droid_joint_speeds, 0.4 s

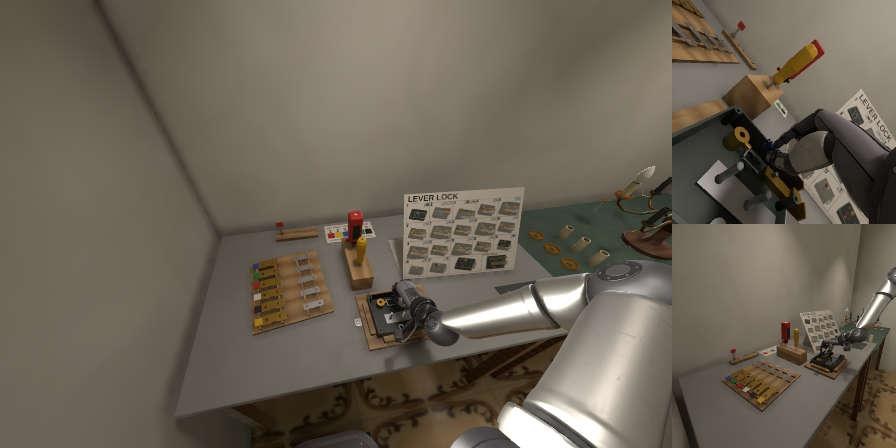R joints 126 60 0 125 -30 48 -40, 447 -256 887, 38 2 -93, 92 6 38, 3, tips 14 27 104, 14 48 105, 6 38 53, -8 37 46. Torso joints 833. Base. Camera 132 -17 1511, 72 -13 -68, -17 -98 0

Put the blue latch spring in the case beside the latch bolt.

[-0.16, 0.03, 0.11, -0.06, -0.03, 0.02, 0.09, 1.00, 0.000, 0.000, 0.000, 0.000, 0.000, 0.000, 0.000, 0.000, 0.000, 0.000, 0.000, 0.000, 0.000, 0.000, 0.000, 0.000]
